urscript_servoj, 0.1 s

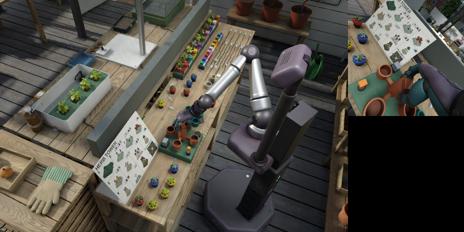R joints 25 53 77 126 77 -37 -114, 379 283 170, 0 0 -100, 64 77 0, 40, tips 15 17 124, 24 72 125, 6 72 125, -10 42 56, -22 42 51. Torso joints 704. Base. Camera -344 1018 1461, 48 -44 -75, -65 -76 3
servoj([0.4384, 0.9193, 1.3491, 2.1941, 1.3508, -0.6401, -1.9854])
rq_move(148)
set_thumb([0.015, 0.017, 0.124])
set_index([0.024, 0.072, 0.125])
set_middle([0.006, 0.072, 0.125])
set_ring([-0.010, 0.042, 0.056])
set_little([-0.022, 0.042, 0.051])
set_torso([0.704])
set_base([0.000, 0.000, 0.0000])

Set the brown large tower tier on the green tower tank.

servoj([0.4338, 0.9241, 1.3427, 2.1924, 1.3423, -0.6405, -1.9800])
rq_move(187)
set_thumb([0.018, 0.047, 0.116])
set_index([0.022, 0.056, 0.122])
set_middle([0.005, 0.057, 0.120])
set_ring([-0.010, 0.042, 0.057])
set_little([-0.021, 0.042, 0.051])
set_base([0.000, 0.000, 0.0001])
